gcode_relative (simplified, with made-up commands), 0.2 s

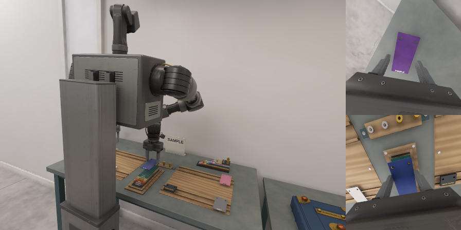R 293 -41 941, 0 0 -100, 5 -100 0, 57. L 540 497 885, 0 0 -100, 43 -91 0, 68. Base. Camera -576 -549 1437, 89 41 -21, 43 -90 7

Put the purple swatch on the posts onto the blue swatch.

T1 G91 G1 X0.1 Y-0.1 Z-7.8 A0.0 B0.0 C0.0 S47.0
T2 G91 G1 X-0.1 Y-0.3 Z-13.8
